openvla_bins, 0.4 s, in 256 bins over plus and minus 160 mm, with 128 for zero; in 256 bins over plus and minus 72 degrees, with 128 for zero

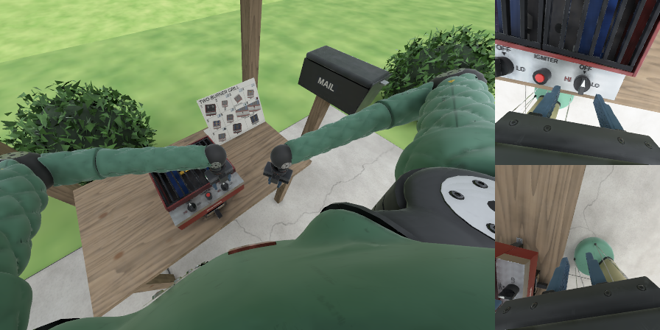R 126 85 771, 0 56 83, 91 34 -23, 32. L -119 83 774, 0 55 83, 80 -50 33, 63. Base. Head -21 56. Camera 892, 0 -56 -83

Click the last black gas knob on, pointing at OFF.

128 128 128 128 128 128 75 97 141 73 128 128 128 255 128 128 128 128 128
